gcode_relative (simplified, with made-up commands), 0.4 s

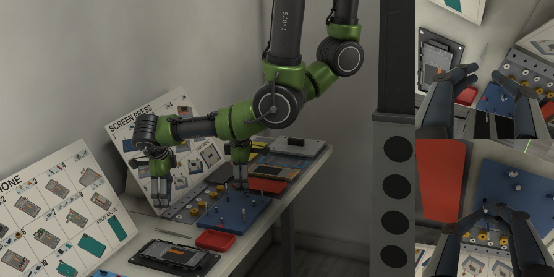R 348 -24 851, 0 0 -100, -35 94 0, 0, tips 0 -7 145, 12 10 147, -12 5 145. L 465 207 893, 0 0 -100, 31 -95 0, 23, tips 0 21 146, 12 -20 147, -12 -20 147. Base. Camera -354 1346 1599, 47 -80 -36, -87 -48 -8

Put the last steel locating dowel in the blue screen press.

T1 G91 G1 X-1.1 Y0.1 Z-0.8 A0.8 B0.8 C0.0 S0.0
T2 G91 G1 X0.0 Y0.0 Z0.0 A0.0 B0.0 C0.0 S23.3
